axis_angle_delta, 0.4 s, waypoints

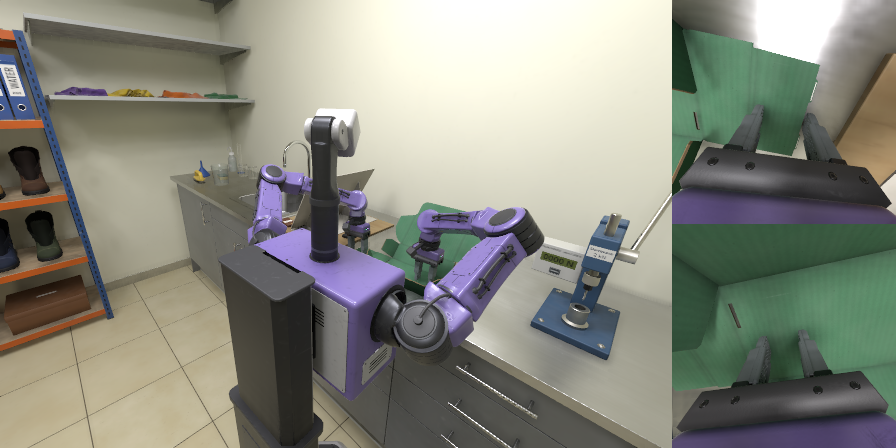R 498 -43 15, 1 0 -100, 0 100 0, 39. L 496 255 15, 0 -8 -100, 0 100 -8, 55. Base. Camera -377 -427 579, 68 63 -37, 68 -73 2

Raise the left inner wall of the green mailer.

right position: -0.2 0.0 -0.4; rotation: -0.56 0.69 0.46 0.3; gripper: 4.0
left position: 0.0 -0.8 1.0; rotation: 0.92 0.20 0.34 1.1; gripper: 5.5
base: 0.0 0.0 0.0
